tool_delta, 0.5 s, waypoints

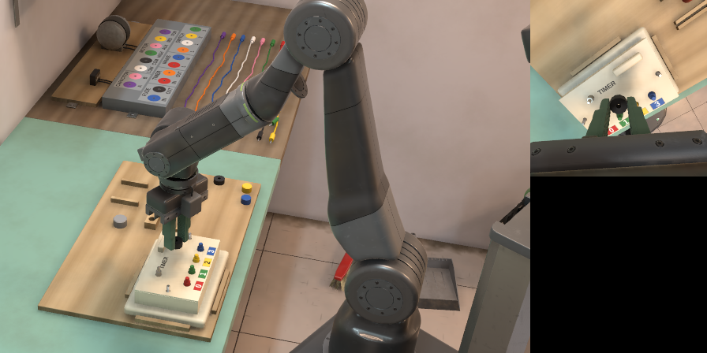R -80 989 1246, 0 100 1, 64 -1 77, 23. Base. Camera 1107, 5 56 83, 100 -8 0

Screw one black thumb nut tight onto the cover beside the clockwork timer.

R451430511500499461477 B500500500
